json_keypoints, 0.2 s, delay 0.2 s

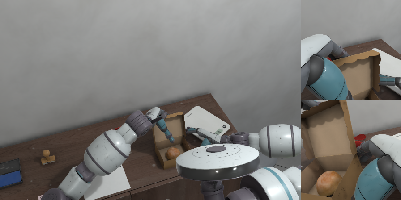R 605 -115 24, 5 82 -57, 99 4 13, 119, tips 22 -24 146, 30 140 148, 6 140 149. L 660 -41 143, -10 -56 -82, -98 17 0, 119, tips 21 14 152, 30 -130 154, 6 -130 154. Camera -472 427 1462, 69 -24 -68, -34 -94 -2
{"right": {"points": [600.0, -213.5, 92.5, 536.6, -118.0, 14.4, 674.3, -112.6, 33.0], "thumb": [21.5, -23.5, 146.2], "index": [29.7, 139.9, 147.8], "middle": [6.0, 140.4, 148.7]}, "left": {"points": [671.8, 26.4, 241.8, 591.8, -28.8, 142.9, 728.7, -52.9, 143.3], "thumb": [21.4, 13.5, 151.9], "index": [29.9, -129.6, 153.6], "middle": [5.8, -130.1, 154.5]}}

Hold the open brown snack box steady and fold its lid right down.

{"right": {"points": [599.9, -213.7, 94.5, 536.7, -118.2, 16.3, 674.3, -112.9, 35.1], "thumb": [21.4, -19.0, 148.8], "index": [29.7, 133.6, 150.9], "middle": [6.0, 135.9, 151.3]}, "left": {"thumb": [21.3, 13.5, 151.9], "index": [29.9, -129.5, 153.6], "middle": [5.8, -130.0, 154.5]}}
